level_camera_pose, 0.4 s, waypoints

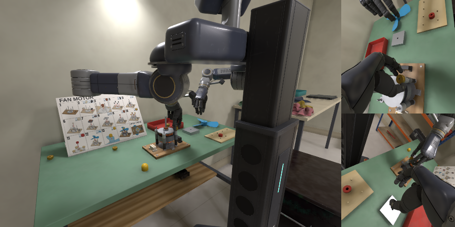R 178 236 923, 0 100 0, -55 0 -84, 40, tips 15 19 124, 24 74 125, 6 74 125, -10 41 66, -21 39 59. L 22 270 761, -8 99 -7, -31 -10 -94, 25, tips 16 -26 125, 24 -66 126, 6 -67 126, -10 -42 62, -21 -39 58. Base. Camera 388, 0 26 97, 100 2 0
R544559481500600500445500416040t500500500i500500500m500500500r500500500l500500500 L505568440492599493469490406025t500500500i500500500m500500500r500500500l500500500 B500500500

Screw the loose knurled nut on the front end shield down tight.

R544559481500600500445500416039r500500499l501500500 L505568440492599492468490406017t500498500i500506500m501506500r500501504l500500501
